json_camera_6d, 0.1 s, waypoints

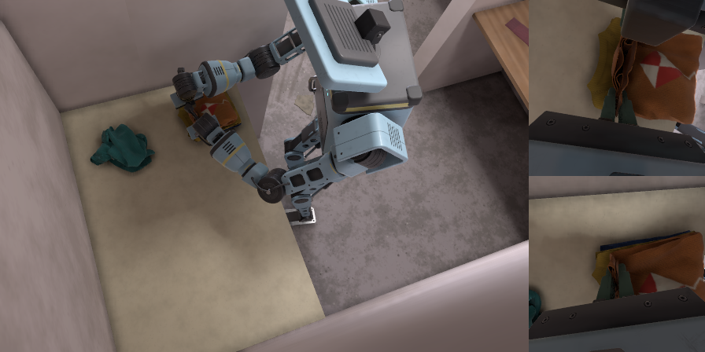R -293 -277 1798, -9 16 98, 89 -43 16, 8. L -240 -182 1769, -20 -7 98, 88 -45 15, 7. Base. Camera 1670, 11 -36 -93
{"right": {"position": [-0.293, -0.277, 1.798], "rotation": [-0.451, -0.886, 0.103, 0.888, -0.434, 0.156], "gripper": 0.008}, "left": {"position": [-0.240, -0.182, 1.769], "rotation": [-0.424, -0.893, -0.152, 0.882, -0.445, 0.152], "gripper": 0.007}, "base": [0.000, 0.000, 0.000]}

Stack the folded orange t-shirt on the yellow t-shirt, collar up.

{"right": {"position": [-0.300, -0.271, 1.806], "rotation": [-0.465, -0.878, 0.113, 0.885, -0.458, 0.081], "gripper": 0.006}, "left": {"position": [-0.250, -0.175, 1.777], "rotation": [-0.456, -0.878, -0.144, 0.879, -0.470, 0.078], "gripper": 0.006}, "base": [0.000, 0.000, 0.000]}
